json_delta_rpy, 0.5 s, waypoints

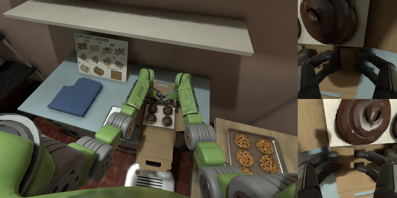R 570 -76 4, 0 14 -99, 1 99 14, 39, tips 19 -28 130, 18 28 130, -18 28 130, -18 -27 130. L 573 56 4, 0 -14 -99, 2 99 -14, 39, tips 18 28 131, 18 -28 131, -18 -28 131, -18 27 130. Base. Head 8 57. Camera 103 10 761, 54 8 -84, 14 -99 0

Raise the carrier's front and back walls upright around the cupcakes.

{"right": {"position": {"x": -0.6, "y": -18.1, "z": 23.7}, "rotation": {"roll": 0.1, "pitch": 0.0, "yaw": 0.0}, "thumb": {"thumb_x": 0.0, "thumb_y": -0.1, "thumb_z": 0.3}, "index": {"index_x": 0.0, "index_y": 0.3, "index_z": 0.1}, "middle": {"middle_x": 0.0, "middle_y": 0.2, "middle_z": 0.0}, "ring": {"ring_x": 0.0, "ring_y": -2.2, "ring_z": 0.2}}, "left": {"position": {"x": 0.8, "y": 18.3, "z": 24.0}, "rotation": {"roll": -0.2, "pitch": 0.0, "yaw": 0.0}, "grip": 0.32, "thumb": {"thumb_x": 0.0, "thumb_y": 0.9, "thumb_z": -0.1}, "index": {"index_x": 0.0, "index_y": -0.8, "index_z": 0.3}, "middle": {"middle_x": 0.0, "middle_y": -0.3, "middle_z": 0.1}, "ring": {"ring_x": 0.0, "ring_y": 0.7, "ring_z": 0.7}}}
